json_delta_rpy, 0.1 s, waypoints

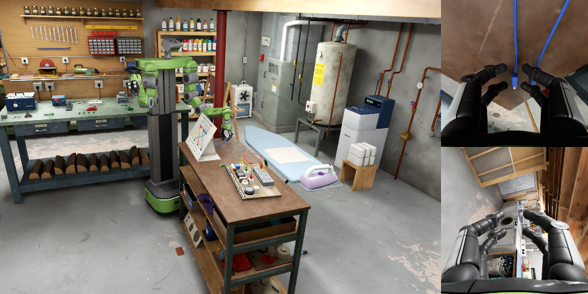R 579 -537 567, 90 -41 -11, 0 -24 97, 30, tips 18 -23 147, 18 23 147, -18 23 147, -18 -23 147. L 505 319 34, -3 6 -100, -89 -47 0, 24, tips 19 19 146, 18 -21 146, -18 -20 146, -18 20 146. Base. Camera 2642 -1319 1091, -74 55 -39, 58 81 4

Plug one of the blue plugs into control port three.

{"right": {"position": {"x": -0.4, "y": -0.8, "z": -0.1}}, "left": {"position": {"x": -0.8, "y": 1.0, "z": -14.6}, "rotation": {"roll": 0.1, "pitch": 0.0, "yaw": 0.0}, "grip": 0.14, "thumb": {"thumb_x": 0.0, "thumb_y": -5.8, "thumb_z": -1.7}, "index": {"index_x": 0.0, "index_y": 6.0, "index_z": -1.0}, "middle": {"middle_x": 0.0, "middle_y": 6.0, "middle_z": -1.0}, "ring": {"ring_x": 0.0, "ring_y": -6.0, "ring_z": -1.0}}, "base": {"forward": 0.1, "left": 0.6, "turn_left": 0.0}}
